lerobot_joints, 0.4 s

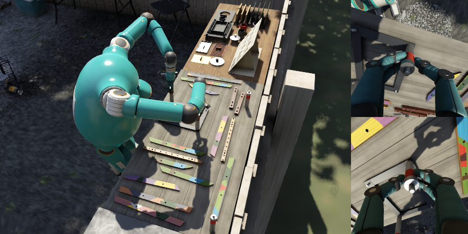R joints 87 31 -77 88 81 -83 -144, 455 -17 837, -2 -2 -100, -78 -62 2, 14, tips 0 -15 144, 12 15 145, -12 16 145. L joints 81 81 -91 131 -102 64 146, 326 255 837, -2 -4 -100, 24 97 -5, 13, tips 0 15 144, 12 -14 146, -12 -16 146. Torso joints 469. Base. Camera 184 -1370 2134, 7 72 -69, 99 -12 -2
{"right_j1.pos": 86.7, "right_j2.pos": 31.3, "right_j3.pos": -77.3, "right_j4.pos": 88.2, "right_j5.pos": 80.6, "right_j6.pos": -83.3, "right_j7.pos": -143.6, "right_grip.pos": 11, "right_thumb_x.pos": 0.0, "right_thumb_y.pos": -15.1, "right_thumb_z.pos": 143.9, "right_index_x.pos": 11.5, "right_index_y.pos": 15.0, "right_index_z.pos": 145.1, "right_middle_x.pos": -11.5, "right_middle_y.pos": 16.1, "right_middle_z.pos": 145.5, "left_j1.pos": 81.1, "left_j2.pos": 81.2, "left_j3.pos": -90.6, "left_j4.pos": 131.4, "left_j5.pos": -101.7, "left_j6.pos": 63.9, "left_j7.pos": 146.2, "left_grip.pos": 10, "left_thumb_x.pos": 0.0, "left_thumb_y.pos": 15.0, "left_thumb_z.pos": 144.2, "left_index_x.pos": 11.5, "left_index_y.pos": -14.0, "left_index_z.pos": 145.7, "left_middle_x.pos": -11.5, "left_middle_y.pos": -16.1, "left_middle_z.pos": 145.9, "t1.pos": 469.2, "forward.pos": 0.0, "left.pos": 0.0, "turn_left.pos": 0.0}

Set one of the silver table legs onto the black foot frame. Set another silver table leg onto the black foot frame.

{"right_j1.pos": 85.2, "right_j2.pos": 31.0, "right_j3.pos": -75.1, "right_j4.pos": 88.3, "right_j5.pos": 79.0, "right_j6.pos": -85.4, "right_j7.pos": -103.2, "right_grip.pos": 0, "right_thumb_x.pos": 0.0, "right_thumb_y.pos": 11.8, "right_thumb_z.pos": 129.0, "right_index_x.pos": 11.5, "right_index_y.pos": -5.5, "right_index_z.pos": 135.6, "right_middle_x.pos": -11.5, "right_middle_y.pos": -7.6, "right_middle_z.pos": 133.8, "left_j1.pos": 83.7, "left_j2.pos": 81.1, "left_j3.pos": -93.3, "left_j4.pos": 131.2, "left_j5.pos": -101.2, "left_j6.pos": 63.0, "left_j7.pos": 105.5, "left_grip.pos": 0, "left_thumb_x.pos": 0.0, "left_thumb_y.pos": -12.2, "left_thumb_z.pos": 129.9, "left_index_x.pos": 11.5, "left_index_y.pos": 7.5, "left_index_z.pos": 135.1, "left_middle_x.pos": -11.5, "left_middle_y.pos": 10.6, "left_middle_z.pos": 132.1, "t1.pos": 468.1, "forward.pos": -0.1, "left.pos": 0.0, "turn_left.pos": 0.0}
